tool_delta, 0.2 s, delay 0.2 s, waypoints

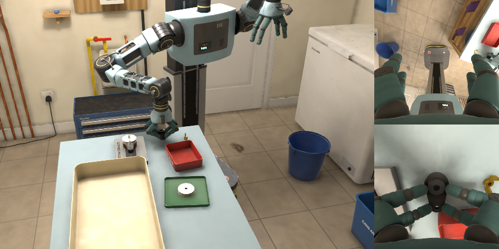R -103 829 1279, 0 100 0, 98 0 20, 24, tips 19 -20 108, 19 20 109, -19 16 109, -19 -15 108. L 311 438 1376, 0 100 0, -84 0 -54, 112, tips 19 66 131, 19 -66 131, -19 -66 131, -19 66 131. Base. Camera 859, 0 52 86, 100 0 0

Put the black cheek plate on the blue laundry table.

R501501535499500500485t500506496i500490493m500492495r500507496 L500500500500500500500 B500500500
